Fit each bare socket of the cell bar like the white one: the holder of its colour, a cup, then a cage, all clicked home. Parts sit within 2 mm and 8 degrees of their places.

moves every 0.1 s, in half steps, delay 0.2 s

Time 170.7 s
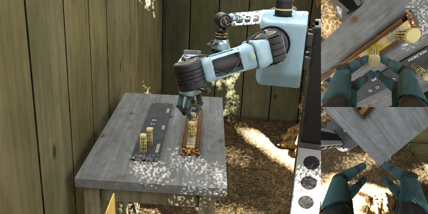C521 R570642768500600500433500574034t518475631i519525631m481525631r481474631e646583777 L528659659499600501433500426019t518517631i519482631m481493628r481507628e522598582

L511472577502510502500
L513492601502512502500
L513512597502512502500
L510524573504510502500
L508522541
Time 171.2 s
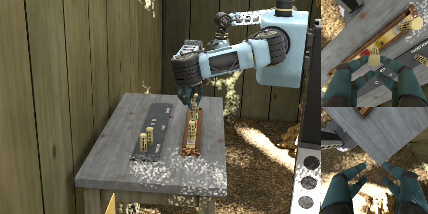C521 R570641768500600500433500574034t518475631i519525631m481525631r481474631e646583777 L529653671498600501428500430019t518517631i519482631m481493628r481507628e520597597

hold
hold
hold
hold
hold
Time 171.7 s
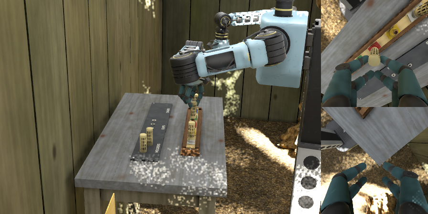C521 R570641768500600500433500574034t518475631i519525631m481525631r481474631e646583777 L530656679498600503426501433019t518517631i519482631m481493628r481507628e520599601

hold
hold
hold
L502504498498500498500
L500508500496500496500
L502512500
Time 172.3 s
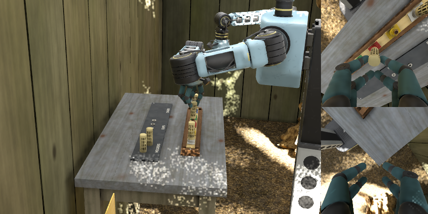C521 R570641768500600500433500574034t518475631i519525631m481525631r481474631e646583777 L530656679498600503426501433019t518517631i519482631m481493628r481507628e520599602

L502514500498500496500
L502514498
L502512498
L502512498
L502512498
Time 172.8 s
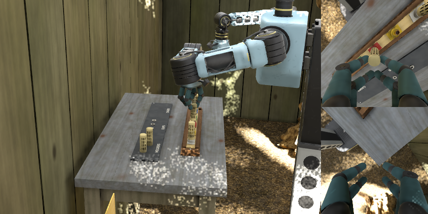C521 R570642768500600500433500574034t518475631i519525631m481525631r481474631e646583777 L530659679500600501426501433019t518517631i519482631m481493628r481507628e520600603

L502512498
L500510496
hold
hold
hold
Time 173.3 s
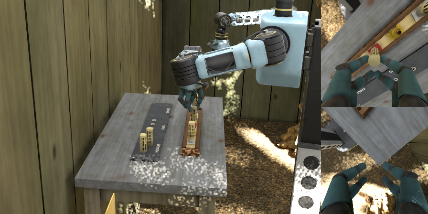C521 R570642768500600500433500574034t518475631i519525631m481525631r481474631e646583777 L530661679500600501426501433019t518517631i519482631m481493628r481507628e521601603

L502502498t500489496i500518493m500506497r500494497
L502504498t500479490i500534482m500520488r500480488
L502506498t500468481i500546465m500533473r500467473
L502508498t500467479i500548461m500534470r500466470
L502510498t500467479i500549460m500534470r500466470
L502512498
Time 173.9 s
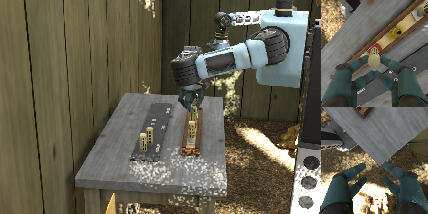C521 R570642768500600500433500574034t518475631i519525631m481525631r481474631e646583777 L530661679501600501426501433017t518515629i519483631m481495626r481505627e521601603

L502516498e500500500
L500520496t500468480
L500522496
L500524496
L500524496
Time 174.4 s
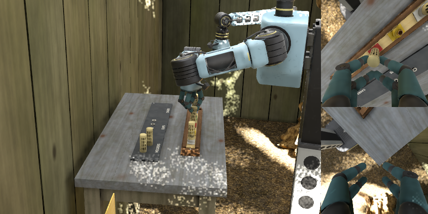C521 R571641768500600500433500574034t518475631i519525631m481525631r481474631e646582777 L531662679501600501426501433016t518514629i519482631m481495626r481505626e521601603

L500526496
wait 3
L500514496t501472485i500544468m500529477r500471477
L502502496t501477490i500538477m500523485r500477485
L502496496t501483494i500531484m500516491r500484491
L502490496t500486496i500526489m500511495r500489495
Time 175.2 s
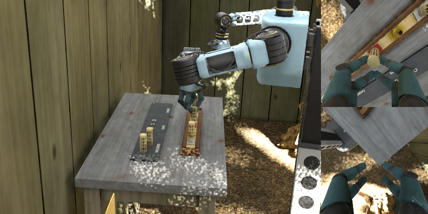C521 R571642768500600500433500574034t518475631i519525631m481525631r481474631e646582777 L531662679501600501426501433016t518515628i519482631m481495626r481505626e521601603

L502490498t500488496i500522491m500508496r500492496
L502490498t500488496i500520492m500506497r500494497
L502492498502500502500t500489497i500518493m500505498r500495498
Lt500490497i500517493m500504498r500496498
Lt500491497i500516494m500503499r500497499
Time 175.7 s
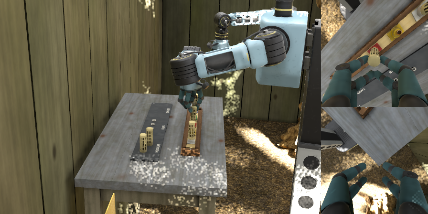C521 R570641768500600500433500574034t518475631i519525631m481525631r481474631e646583777 L530661679501600501426501433018t519516630i519482631m481494627r481506627e520600603

Lr500498499
L502498498i500515495m500502499
Lr500498499
Lt500492497i500514495
Lm500502499r500498499
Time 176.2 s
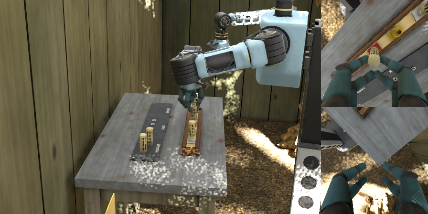C521 R570641768500600500433500574034t518475631i519525631m481525631r481474631e646582777 L530661679500600501426501433019t518516630i519482632m481493628r481507628e520600603

hold
hold
L502502498
L502504498
L502504498
L502504498
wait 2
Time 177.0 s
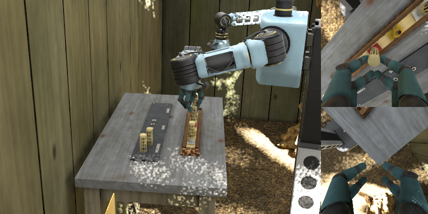C521 R570641768500600500433500574034t518475631i519525631m481525631r481474631e646582777 L530661679500600502426501433019t518516630i519481632m481493628r481507628e520601603

hold
Lt500496499i500507498m500501500r500499500
Lt500501500i500501500m500499500r500500501
Lt500502500i500498500m500498500r500502500
Lt500504500i500496500m500496500r500504500
Lt500507500i500493499m500489501r500512501
Lt500508500m500487502r500513502
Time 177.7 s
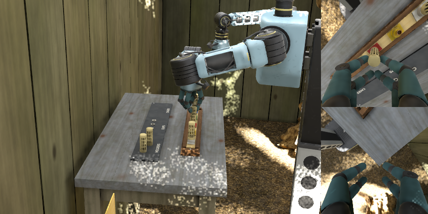C521 R570642768500600500433500574034t518475631i519525631m481525631r481474631e646582777 L530662679500600501426501433022t518518631i519480632m481492628r481508628e520601603

Lt500504500i500497499m500488502r500512502
Lm500492502r500508502
Li500501500r500505501
Lm500497501
hold
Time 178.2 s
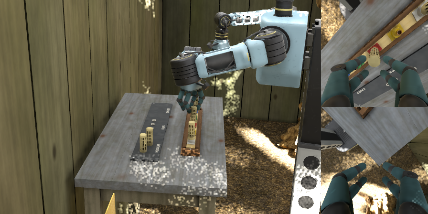C521 R570642768500600500433500574034t518475631i519525631m481525631r481474631e646582777 L530662679500600501426501433034t518525631i519475631m481477631r481523631e520601603

Lr500501500
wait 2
L502482498t500501500i500499500m500498500r500502500
L500462496
L495432490500508500500m500498500
L488412483500518500500i500499500
L471404466500530500500
L453412450498540500500
